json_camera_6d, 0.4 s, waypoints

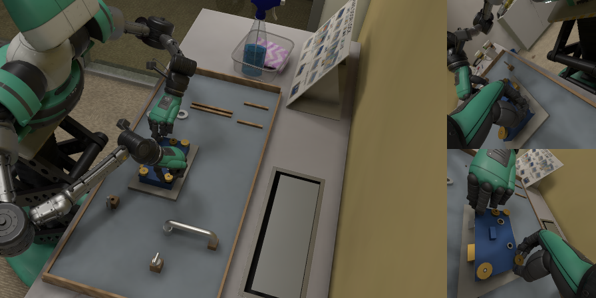R -150 74 1324, -7 69 72, 82 -37 43, 17, tips 15 26 125, 24 58 126, 5 58 125, -10 43 56, -22 42 51. L -191 -44 1434, -5 72 69, 50 -58 64, 0, tips 15 -42 123, 24 -50 125, 6 -56 125, -9 -40 59, -21 -39 53. Base. Camera 1838, 8 -69 -72
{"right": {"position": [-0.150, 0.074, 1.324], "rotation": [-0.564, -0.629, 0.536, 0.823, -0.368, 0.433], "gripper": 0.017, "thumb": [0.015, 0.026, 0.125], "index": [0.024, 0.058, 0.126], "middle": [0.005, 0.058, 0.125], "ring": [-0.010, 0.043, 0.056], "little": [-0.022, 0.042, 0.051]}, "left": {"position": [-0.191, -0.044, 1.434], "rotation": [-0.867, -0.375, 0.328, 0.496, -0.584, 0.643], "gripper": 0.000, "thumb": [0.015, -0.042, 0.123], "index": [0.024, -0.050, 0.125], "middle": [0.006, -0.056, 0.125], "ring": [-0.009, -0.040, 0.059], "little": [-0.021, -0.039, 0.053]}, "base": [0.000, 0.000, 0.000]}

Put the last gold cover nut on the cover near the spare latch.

{"right": {"position": [-0.150, 0.074, 1.324], "rotation": [-0.564, -0.628, 0.536, 0.822, -0.368, 0.434], "gripper": 0.023, "thumb": [0.015, 0.023, 0.125], "index": [0.024, 0.062, 0.126], "middle": [0.005, 0.062, 0.125], "ring": [-0.010, 0.042, 0.056], "little": [-0.021, 0.041, 0.051]}, "left": {"position": [-0.191, -0.044, 1.434], "rotation": [-0.867, -0.375, 0.327, 0.495, -0.584, 0.643], "gripper": 0.003, "thumb": [0.015, -0.038, 0.123], "index": [0.024, -0.054, 0.125], "middle": [0.006, -0.061, 0.126], "ring": [-0.010, -0.040, 0.060], "little": [-0.021, -0.039, 0.055]}, "base": [0.000, 0.000, 0.000]}
